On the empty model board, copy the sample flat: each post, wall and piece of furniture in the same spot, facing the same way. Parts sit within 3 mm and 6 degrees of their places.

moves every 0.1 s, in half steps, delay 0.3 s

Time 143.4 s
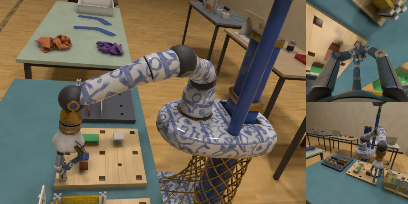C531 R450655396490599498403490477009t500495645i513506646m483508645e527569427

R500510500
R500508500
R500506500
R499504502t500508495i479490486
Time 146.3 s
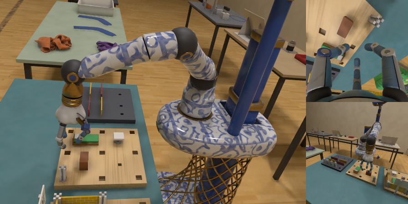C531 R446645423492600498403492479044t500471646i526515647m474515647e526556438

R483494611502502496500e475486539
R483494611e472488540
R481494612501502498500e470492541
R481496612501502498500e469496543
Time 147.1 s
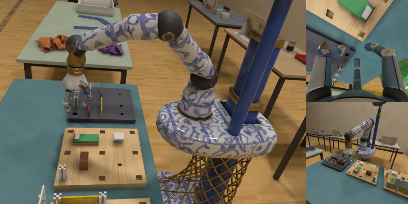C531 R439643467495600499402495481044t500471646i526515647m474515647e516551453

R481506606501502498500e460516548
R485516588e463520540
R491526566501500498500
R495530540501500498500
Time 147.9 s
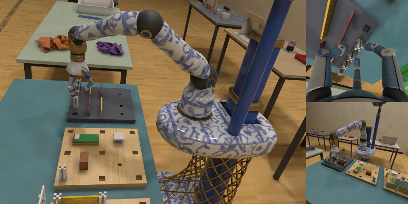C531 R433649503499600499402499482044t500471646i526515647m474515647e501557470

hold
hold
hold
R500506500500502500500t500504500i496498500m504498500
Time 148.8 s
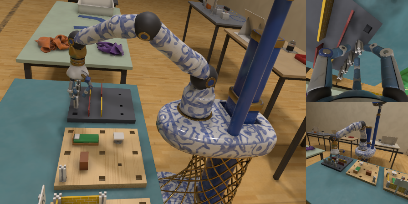C531 R433653503500600500401500483035t500475646i522513647m478513647e500559470

R499512502t500505500i495497500m505497500
R500506500t500505500i495497500m505497500
Rt500505500i499500499m501500499
Rt500505500m500501499
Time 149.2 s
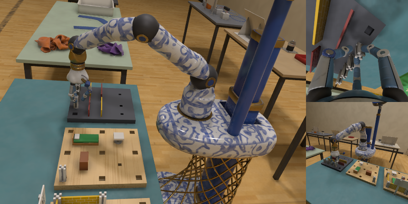C531 R433657503500600500401500483023t500480646i517510647m483509647e499561470

Rt500505500m500501499
R500500500t500505500
Rt500505500
Rt500505500i500500501
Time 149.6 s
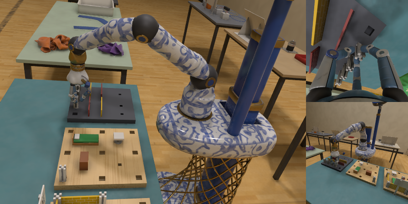C531 R433658503500600500401500483019t500487646i517509647m483509647e499561470

Rt500505500i500500501
Rt500501500i499500500
Rt500504497i493496496m507496497
Rt500509494i485491491m515492492
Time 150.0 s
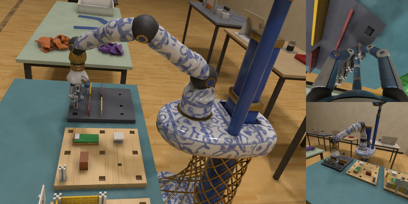C531 R433658503500600500401500483015t500492647i517510647m483509647e499561470

Rt500514491i480488488m520488488
hold
Ri481491489m519490489
Rt500512493
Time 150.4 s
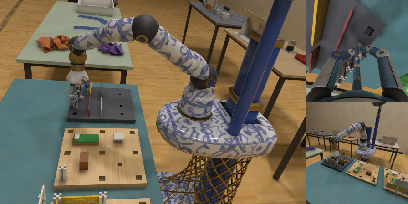C531 R433658503500600500401500483011t500495645i515508646m485508646e499561470

hold
R500494500
R500486500
R501472498
R501464494
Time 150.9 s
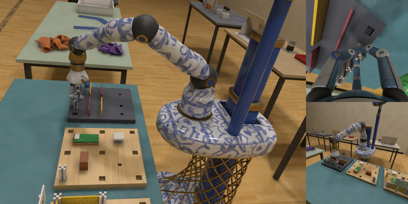C531 R433658503500600500401500483010t500495645i515508646m485507645e499561470

R502460477499500502500
R507460457
R512466433501498503500e534478461
R514472414501498503500e538480452
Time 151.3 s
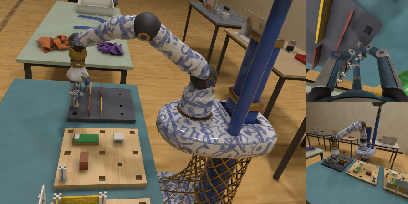C531 R433652502499600500401499483010t500495645i515508646m485507645e502557469

R513480400e540482452
R516484395499500502500e539486454
R518484391e541490455
R519484389498498504500e540492457
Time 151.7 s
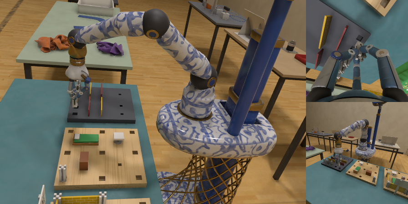C531 R436645486497600500402497482010t500495645i515508646m485507645e509552461

R518488391
R516490390499498502500
R517494389499498502500i481492490m520492489
R519500389
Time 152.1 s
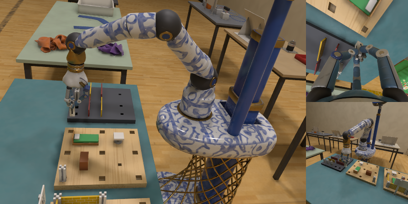C531 R439642464495600499402495481010t500495645i515508646m485507645e518551451

R518514396498500504500e524518458
R514526405e518524457
R512536428498498504500e509524467
R508542455
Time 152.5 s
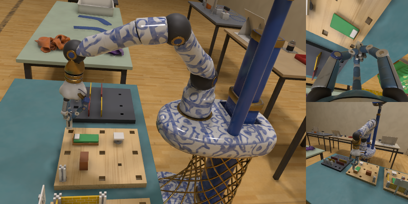C531 R442641443494600499402494481010t500495645i515508646m485508645e522551446

R505540480
R501528494t500510494i480492489m520491488
R500516500499500502500
R500508500
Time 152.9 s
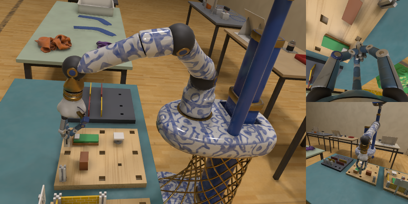C531 R445649427492600499402492480010t500495645i515508646m485508645e524557438

hold
R499502502
hold
hold
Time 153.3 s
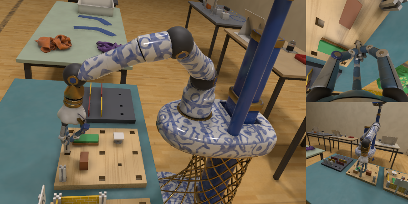C531 R445653427491600498402491480010t500495645i515508646m485508645e524558437

R502500501
hold
hold
hold
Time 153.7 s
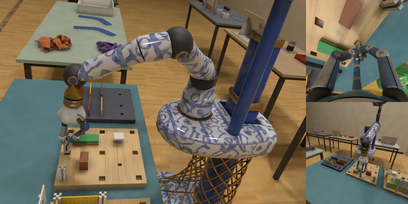C531 R445653427491600498402491480010t500495645i515508646m485508645e524558437

R500500500498502499500
R501502503500506496500
R500504504500508496500
R499504502
R500504500
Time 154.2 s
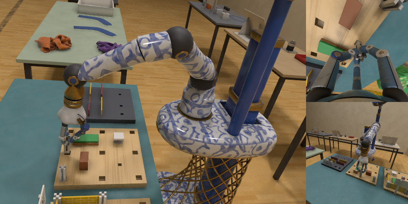C531 R445653427492600498402492482010t500495645i515508646m485508645e523559437

R500508500
R499510502
R499510502
R500510500
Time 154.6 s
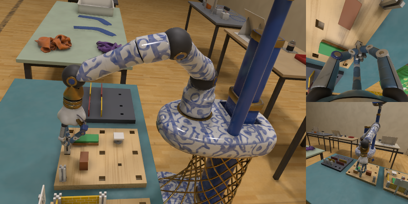C531 R445655427493600498402493484010t500495645i515508646m485508645e523559437

R500510500
R500510500
R502510501
R502508501
